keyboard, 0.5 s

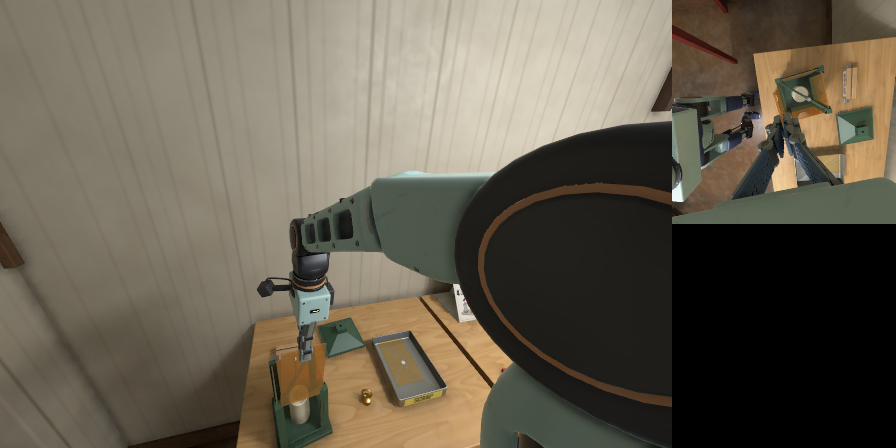R -70 448 356, -9 100 -3, -36 -1 93, 2. Base. Camera 784, 0 37 93, 100 0 0

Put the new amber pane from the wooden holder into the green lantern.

> a11 f19 s4 i1 l3 x2
